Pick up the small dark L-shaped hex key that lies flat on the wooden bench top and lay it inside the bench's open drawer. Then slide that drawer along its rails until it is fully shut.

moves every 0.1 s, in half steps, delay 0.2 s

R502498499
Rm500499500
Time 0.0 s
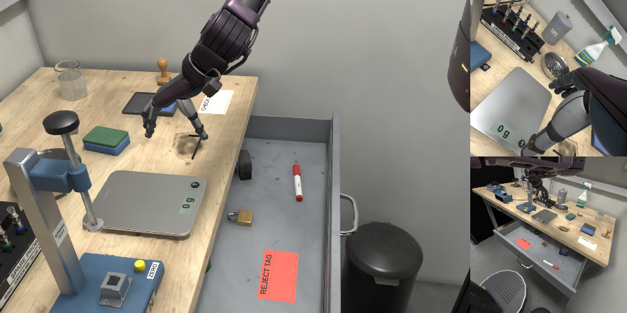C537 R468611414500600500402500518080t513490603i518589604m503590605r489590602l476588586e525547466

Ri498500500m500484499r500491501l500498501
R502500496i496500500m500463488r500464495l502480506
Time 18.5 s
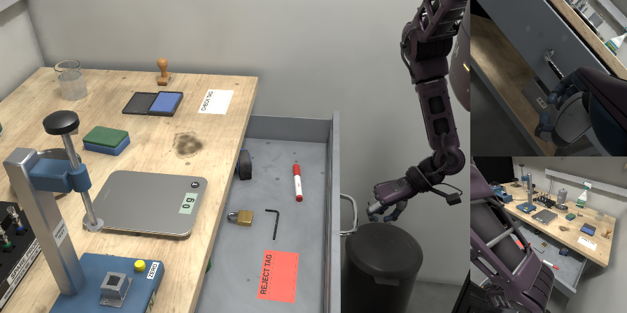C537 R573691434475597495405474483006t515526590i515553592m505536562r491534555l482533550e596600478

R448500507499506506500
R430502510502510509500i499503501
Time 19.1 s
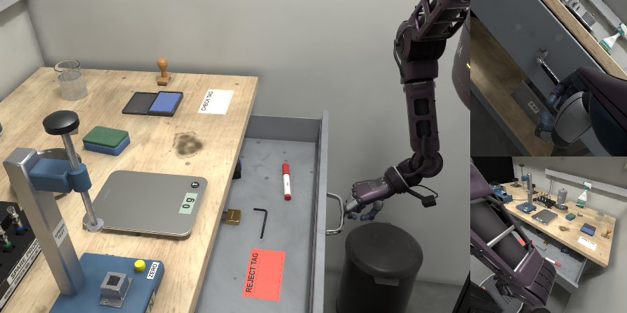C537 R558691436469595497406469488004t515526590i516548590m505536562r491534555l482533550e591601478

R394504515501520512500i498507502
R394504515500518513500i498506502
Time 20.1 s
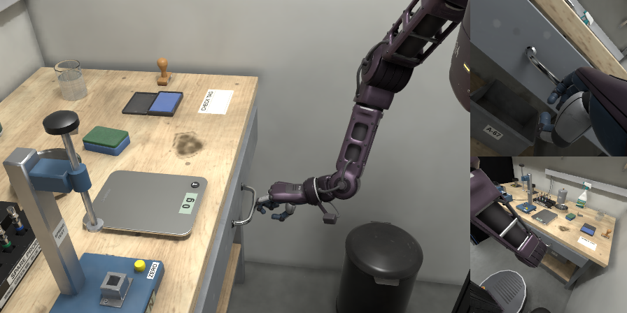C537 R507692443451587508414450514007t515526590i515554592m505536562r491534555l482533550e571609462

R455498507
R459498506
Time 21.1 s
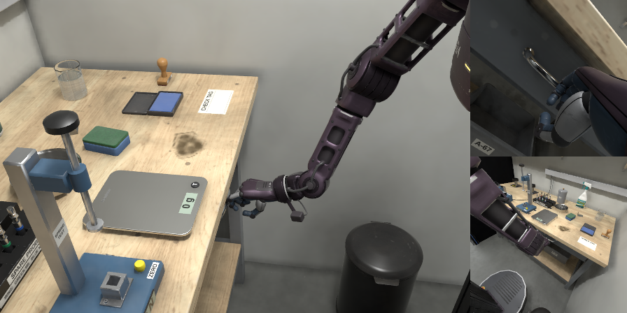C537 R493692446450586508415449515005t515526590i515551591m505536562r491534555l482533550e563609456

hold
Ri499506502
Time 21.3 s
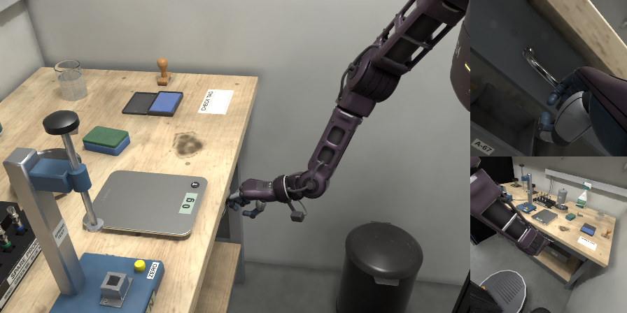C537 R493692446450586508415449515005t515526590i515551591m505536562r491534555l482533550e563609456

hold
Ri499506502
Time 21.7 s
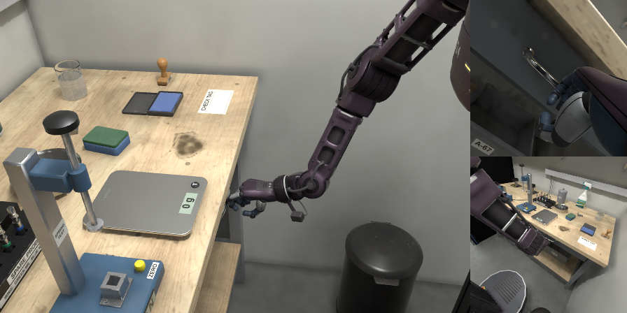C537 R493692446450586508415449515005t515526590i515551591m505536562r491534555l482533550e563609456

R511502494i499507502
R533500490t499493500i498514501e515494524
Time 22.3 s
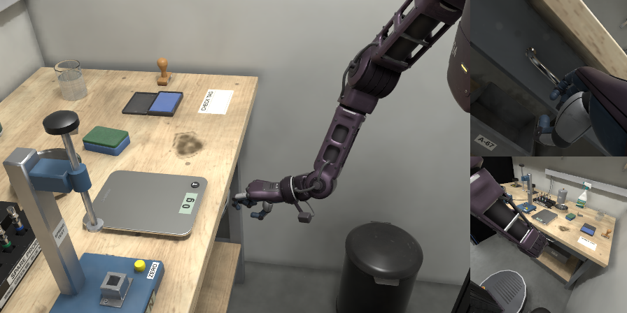C537 R498692445451587508415450515020t514519591i513566593m505536562r491534555l482533550e566608460

R558488487i500498500
R540492490i500499500
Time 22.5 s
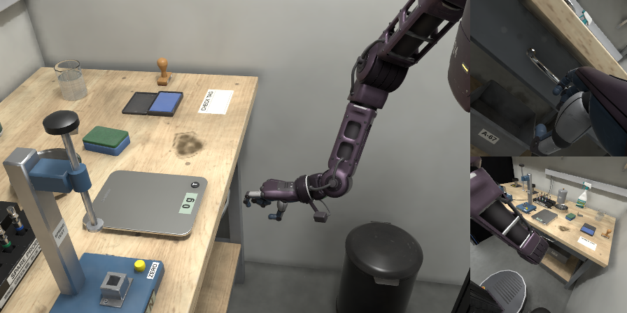C537 R507690443451587509415450515032t513510592i513572592m505536562r491534555l482533550e571608464

R521496494
hold
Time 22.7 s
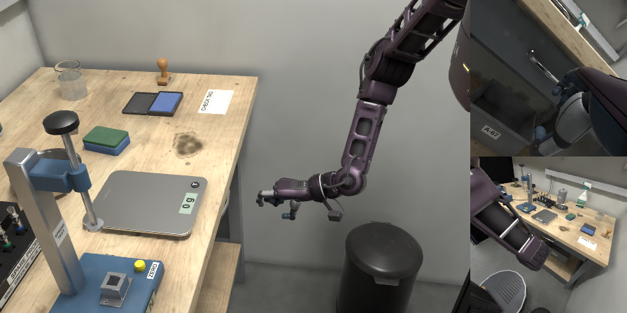C537 R513689442451587509415450515033t513508592i513571593m505536562r491534555l482533550e575607467

hold
hold
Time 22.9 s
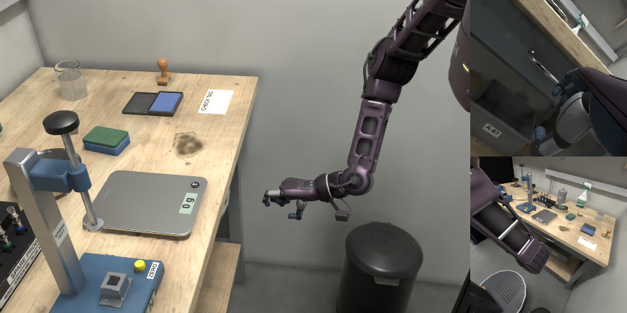C537 R516688442451587509415450515033t513508592i513571593m505536562r491534555l482533550e577607467

hold
hold
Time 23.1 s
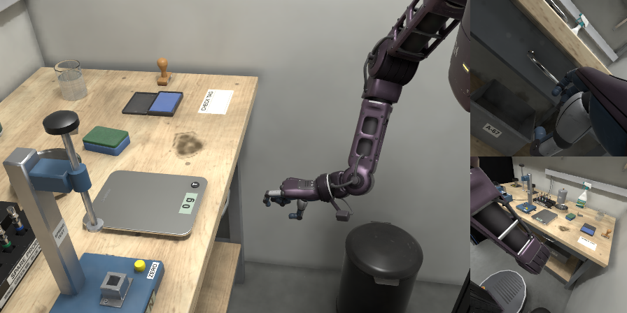C537 R516688442451587508415450515033t513508592i513571593m505536562r491534555l482533550e577607468

hold
hold
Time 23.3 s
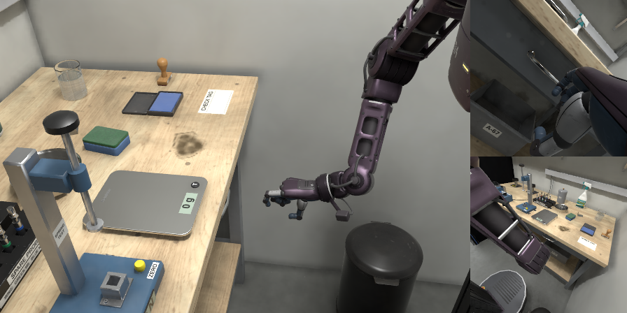C537 R516689442451587508415450515033t513508592i513571593m505536562r491534555l482533550e577607467

hold
hold
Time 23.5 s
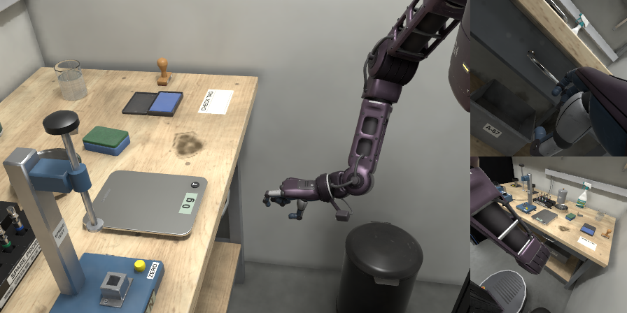C537 R516688442451587508415450515033t513508592i513571593m505536562r491534555l482533550e577607467

hold
hold
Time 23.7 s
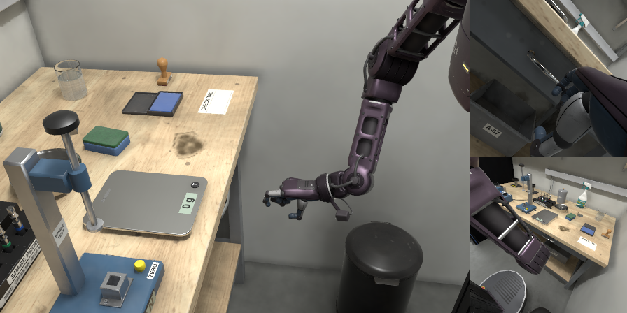C537 R516688442451587508415450515033t513508592i513571593m505536562r491534555l482533550e577607467

done
